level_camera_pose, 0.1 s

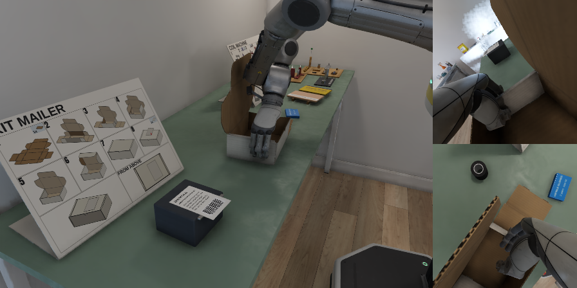R 169 404 1073, -40 54 -74, 20 84 50, 28, tips 15 29 134, 25 73 136, 7 72 135, -11 73 131. L 131 466 877, 0 100 0, 38 0 93, 3, tips 18 -43 131, 26 -62 134, 6 -63 134, -11 -63 131. Base. Camera 1282, 0 45 89, 100 0 0
R542601518460554426520584550028t500500500i500500500m500500500r500500500 L533616469500600500538500593003t500500500i500500500m500500500r500500500 B500500500

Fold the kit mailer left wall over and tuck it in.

R543605519461553425520585549040i505526500r497522502 L532618470499600497538503593000t496487496i497510496m500507497r500504499
